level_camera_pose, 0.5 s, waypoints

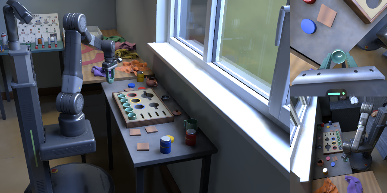R -232 768 1954, 0 100 0, -49 0 -87, 45. Base. Camera 1584, 0 42 91, 100 0 0
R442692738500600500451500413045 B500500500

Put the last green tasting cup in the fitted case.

R456687705500600499451499413035
